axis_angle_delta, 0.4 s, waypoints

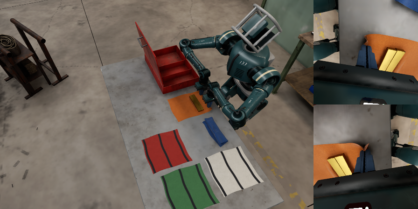R 304 -67 13, 0 0 -100, -100 0 0, 2. L 306 63 13, -1 -1 -100, 100 -1 -1, 2. Base. Camera 988 903 1319, -19 -59 -78, -94 34 -3

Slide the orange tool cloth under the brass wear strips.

right position: 0.3 0.0 -0.2; rotation: -0.63 0.74 0.22 0.4; gripper: 0.0
left position: 0.3 0.1 -0.2; rotation: 0.13 -0.99 0.08 0.2; gripper: 0.0
base: 0.0 0.0 0.0
